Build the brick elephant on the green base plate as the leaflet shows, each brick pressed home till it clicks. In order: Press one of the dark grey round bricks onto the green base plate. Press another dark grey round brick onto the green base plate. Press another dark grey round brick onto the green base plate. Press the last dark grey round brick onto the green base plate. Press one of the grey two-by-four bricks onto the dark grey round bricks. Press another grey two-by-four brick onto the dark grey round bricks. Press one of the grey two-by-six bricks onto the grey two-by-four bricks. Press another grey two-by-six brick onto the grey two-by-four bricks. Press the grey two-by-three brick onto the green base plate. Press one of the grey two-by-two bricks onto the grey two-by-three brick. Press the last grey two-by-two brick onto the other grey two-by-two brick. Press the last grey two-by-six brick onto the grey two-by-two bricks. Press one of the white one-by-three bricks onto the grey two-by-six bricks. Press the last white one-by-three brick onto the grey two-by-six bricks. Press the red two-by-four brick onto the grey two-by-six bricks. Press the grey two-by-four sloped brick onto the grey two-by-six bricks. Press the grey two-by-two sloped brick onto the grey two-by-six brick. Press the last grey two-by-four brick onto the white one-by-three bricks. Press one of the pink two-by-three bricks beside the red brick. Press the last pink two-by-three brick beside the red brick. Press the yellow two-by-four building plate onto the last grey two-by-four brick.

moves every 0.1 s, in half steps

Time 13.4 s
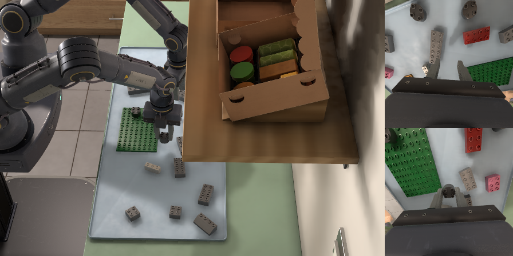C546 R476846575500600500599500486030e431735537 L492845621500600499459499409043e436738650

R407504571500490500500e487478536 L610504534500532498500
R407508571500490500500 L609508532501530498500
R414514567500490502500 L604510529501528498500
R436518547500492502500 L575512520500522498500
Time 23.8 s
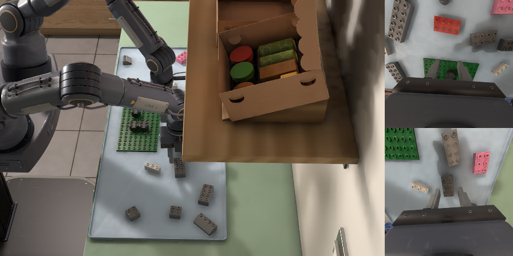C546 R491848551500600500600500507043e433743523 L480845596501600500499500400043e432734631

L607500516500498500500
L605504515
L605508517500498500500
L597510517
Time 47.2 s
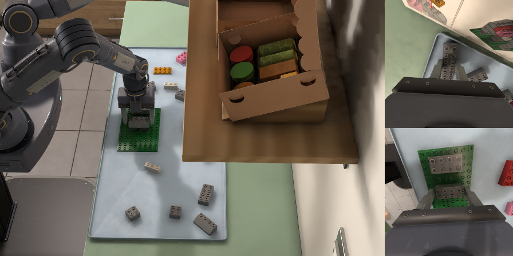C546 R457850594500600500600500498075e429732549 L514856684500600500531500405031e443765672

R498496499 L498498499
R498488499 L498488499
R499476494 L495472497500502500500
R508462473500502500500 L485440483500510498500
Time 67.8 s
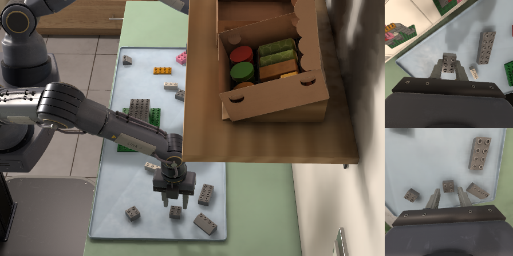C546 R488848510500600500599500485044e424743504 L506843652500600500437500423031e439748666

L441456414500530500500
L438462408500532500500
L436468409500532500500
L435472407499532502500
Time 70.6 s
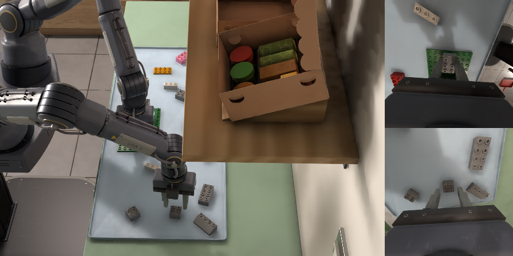C546 R488848509501600500599500485044e424743504 L457851575500600500400500502031e433738627

hold
hold
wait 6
R496508501 L498506500
R494520501 L498512500
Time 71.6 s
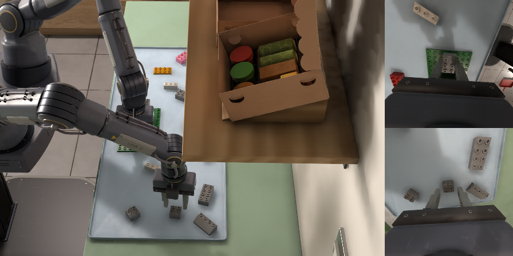C546 R488849509501600500599499485044e424743504 L457851575500600500400500502031e434738627

R496528501 L498512500
R499528502 L498506500
R499524502 L498502500
R498518500500498500460 L498502500
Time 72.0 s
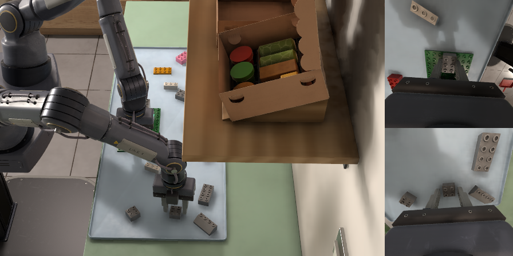C546 R487854510500600501599500485044e426747504 L457853575500600500400499502031e434739626

R498508500500498500460 L499506502
R499502502500500500460 L499510502
R499498502 L499514502
R499500502500500500462 L499520502500500500500
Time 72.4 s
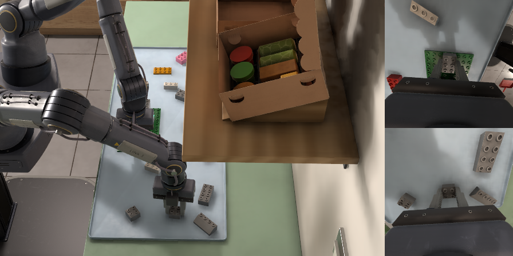C546 R487856510500600501599500486031e426748504 L457854575500600500400500502031e434740626

L499520502
hold
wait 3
L499506502
L499500502500500500514
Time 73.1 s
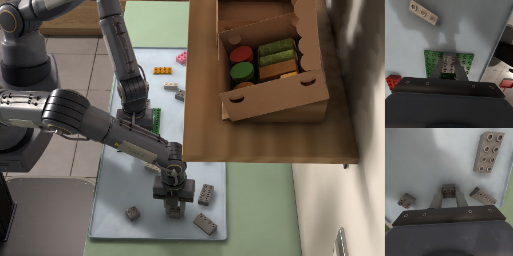C546 R487856510500600501599500486031e426748504 L457855575500600500400500502031e434740625

L499498502500500500512
R498500500
hold
hold
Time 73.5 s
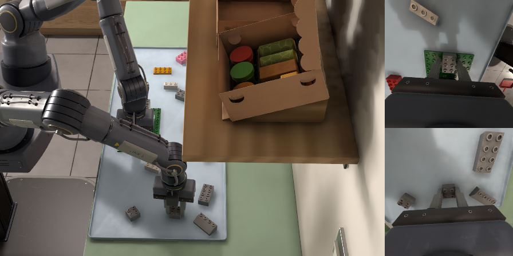C546 R487856510500600501599500486031e426748504 L457855575500600500400500502044e434740625

hold
R498498500 L498496500
R498490500 L498488500
R495478505 L499474502
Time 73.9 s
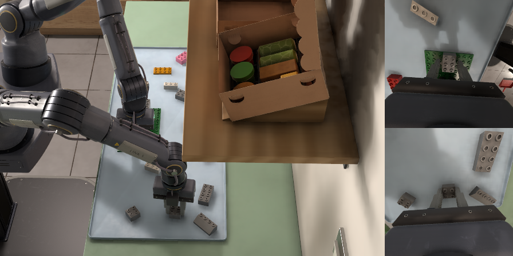C546 R487855509500600501599500486031e426748504 L457853575499600500400499502043e434740626

R486462528 L502448510500496500500
R474454554498498500500 L511430520500490500500
R466460577498496500500 L531432542500476500500
R460474588500494500500 L547452564500464500500
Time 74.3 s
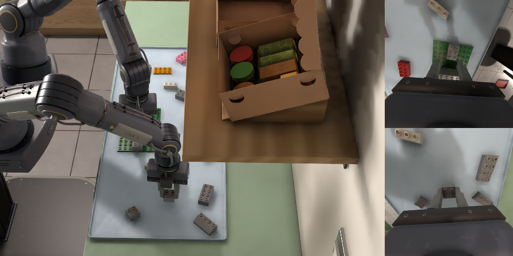C546 R482848521500600500599500488031e423739508 L461841580500600500400500490043e431733632

R457484598 L561470579500454500500
R455486598500496500500 L562486581500452500500
R453488599500494500500 L565498585500450498500
R455490598500494500500 L565504585500450498500e513514542
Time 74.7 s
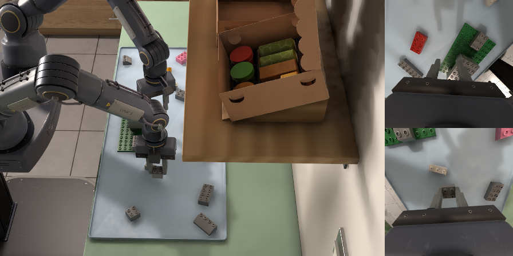C546 R473845540501600500600499492031e422732516 L474838597500600500409500458043e431731641

R457494598502494500500 L563510585500452500500
R455496598 L562514583500452500500
R456496596500496502500e508490541 L561518579500452500500
R454496594500494502500 L561522579500452498500
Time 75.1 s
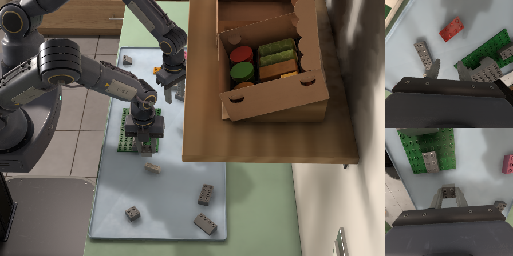C546 R464844560500600500600500495031e422728525 L487842614499600500430499429043e434736648

R456500594 L559526578501454498500
R459504589500496500500 L554528573502458500500
R470508568500496500500 L540524554500470500500
R479508540 L525520533500482500500
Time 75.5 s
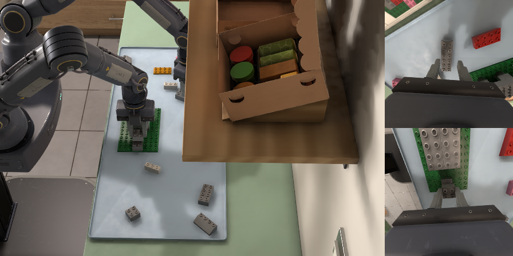C546 R457846576500600500600500498031e424727536 L497847627499600500450499413043e438742652

R489504515 L510510514500492498500
R495502503
hold
hold
R500498500
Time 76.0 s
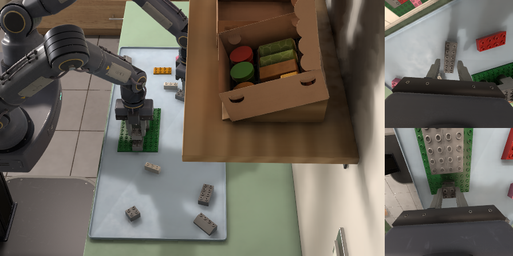C546 R457846577500600500600500498031e425728537 L498848628500600500452500412043e439743653

hold
L498498499
L497498497
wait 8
R498500499
hold
hold
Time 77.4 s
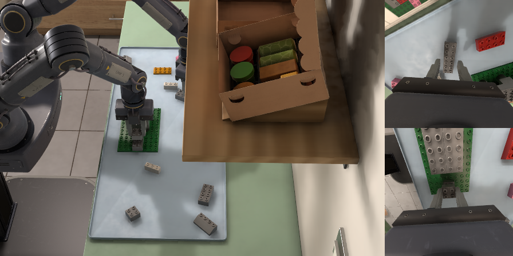C546 R457846577500600500600500498031e425728537 L498848628500600500452500412043e439743653

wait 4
R498506500
R498512500
R498512500
R500506500
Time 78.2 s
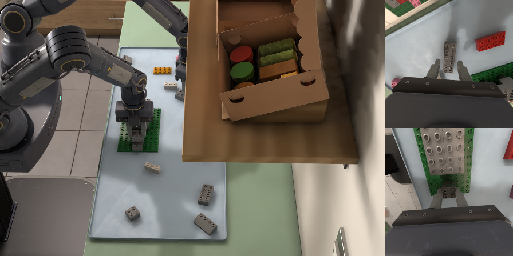C546 R457848577500600500600500498031e426729538 L498848628500600500452500412043e439743653

hold
R498502500
R498506500
R498510500
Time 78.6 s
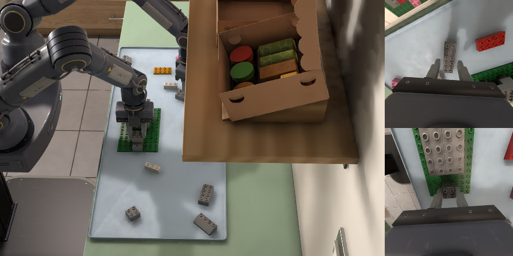C546 R457849577500600500600500498031e426729538 L498848628500600500452500412043e439743653

R498514500
R498518499 L500500500
hold
R498514499
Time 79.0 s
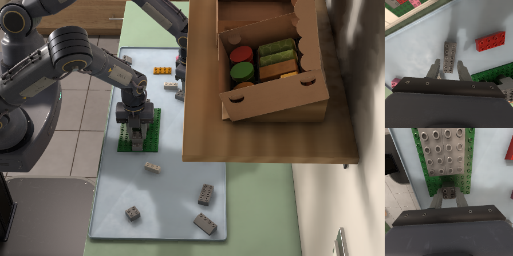C546 R457850577500600500600500498031e427730538 L498848628500600500452500412043e439744653

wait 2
R498506500
R498500500500498500515
R498498500500498500512
hold
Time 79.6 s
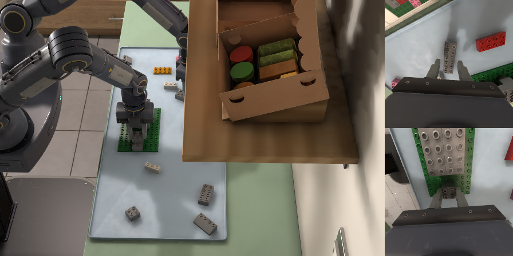C546 R457850577500600500600500499039e427730538 L498848628500600500452500412043e439744653

hold
R498496499
R498488499
R497476495500502500500
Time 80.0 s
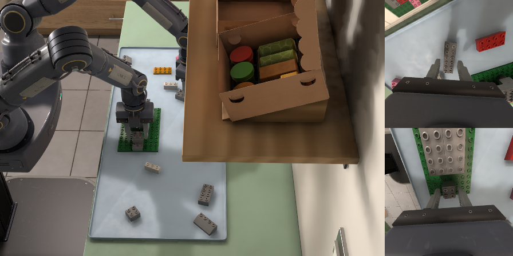C546 R457849577500600500600500499043e426729538 L498848628500600500452500412043e439743653

R498462474500512500500
R500456442500522500500
R500468411500534500500
R500486393500542500500
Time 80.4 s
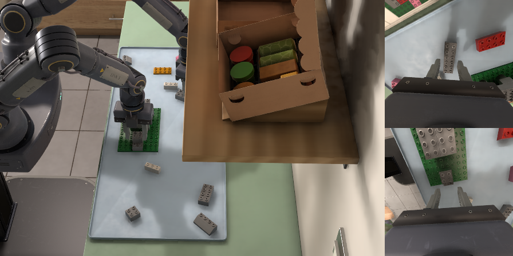C546 R457842567500600500599500485043e420724530 L498848628500600500452500412043e439743653

R498500387500546500500
R499504383500546500500
R498506385500546500500
R500508385500546500500
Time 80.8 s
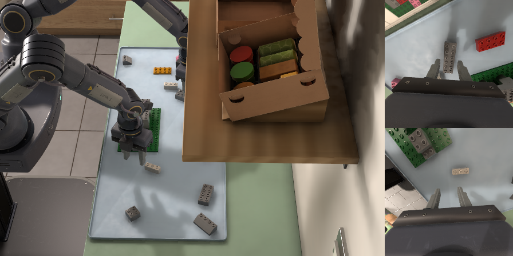C546 R457842544500600501589500454043e414722520 L498848628500600500452500412043e439744653

R499512383500546500500
R500512386498544500500
R499516389498544500500
R499518397500540500500
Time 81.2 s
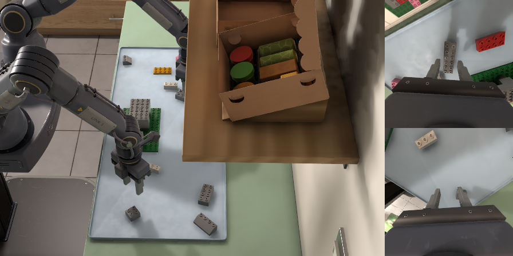C546 R457845520500600500570500428043e411724511 L498848628500600500452500412043e439744653

R497518422500530500500
R498514453500518498500
R499508482498510499500
hold
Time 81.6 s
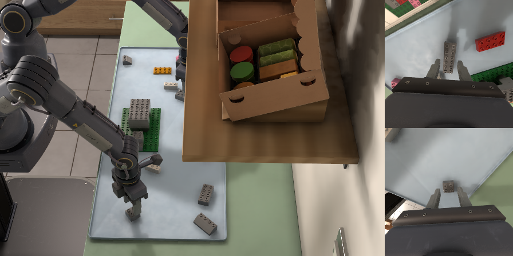C546 R457848508501600500557500418043e410726507 L498848627500600500452500412043e439744653

R499498502500500500500
R498498500
hold
R498500500 L498498500
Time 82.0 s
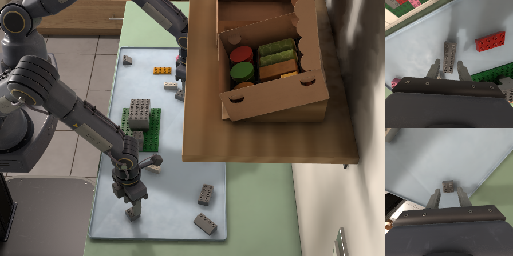C546 R457848508500600501557500418043e410726507 L498848627500600500452500412043e439744653

R497510503
R495520503
R494526501
R496528501
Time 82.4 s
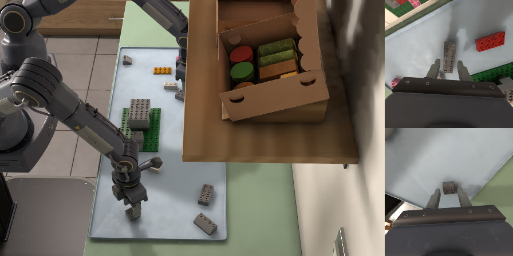C546 R457852509500600501557500418043e412728507 L498848627500600500452500412043e439743653

R498524500
R500518500
R498510500
hold
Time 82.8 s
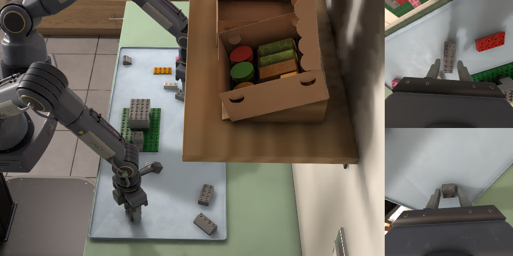C546 R457856508500600501557500418043e415731506 L498848627500600500452500412043e439743653

hold
R499498502500500500460
R499498502500500500460
R500498500500500500460
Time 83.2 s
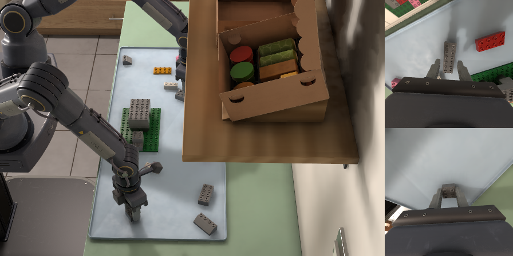C546 R457856509500600501557500418033e415731506 L498848627500600500452500412043e439743653

R498498500500500500467
R498498500
hold
hold
R498500500
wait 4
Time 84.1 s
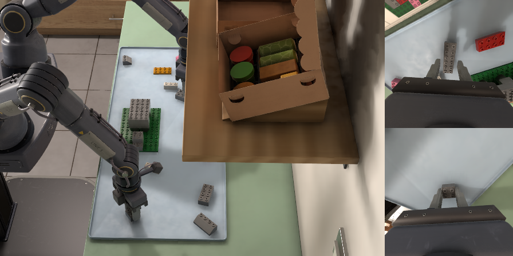C546 R457856508500600501557500418031e415731506 L498848627500600500452500412043e439743653

R498488500
R498474507500496500500
R499458535500486500500
R498452566500474500500
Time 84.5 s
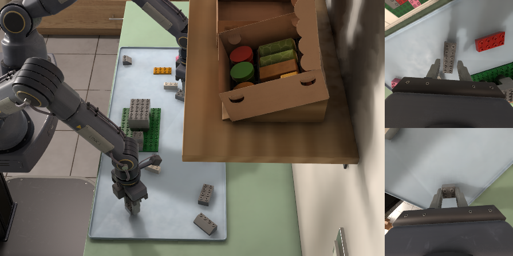C546 R457851513500600501562500422031e413728507 L498848627500600500452500412043e439743653

R499456593500464500500
R498468606500460500500
R500476614500456500500
R499480612500456500500
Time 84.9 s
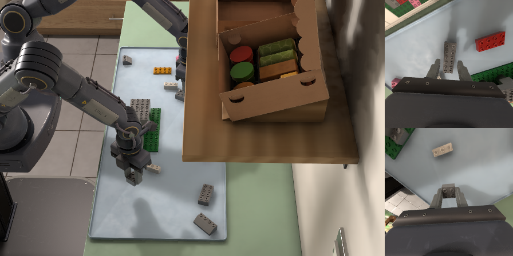C546 R457844534500600500582500443031e413723516 L498848628500600500452500412043e439744653

R499482610500456500500
R499484610500456500500
R497486612500456500500
R497488612502456500500
